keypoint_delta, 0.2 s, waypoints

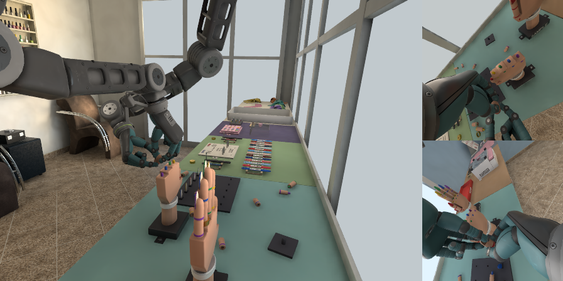R -159 268 694, 92 39 -7, -28 49 -83, 6, tips 15 32 124, 16 60 125, 6 45 63, -10 43 56. L -144 248 680, -36 89 27, -91 -40 12, 7, tips 15 -36 125, 24 -57 126, 6 -58 126, -10 -40 66. Camera 425, 1 28 96, 100 -2 0

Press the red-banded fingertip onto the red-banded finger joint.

R500500500497503495501497505t501503500i500497500m500500500r500500501 L500500500506503499494498501t501486495i499506498m500506497r500500497
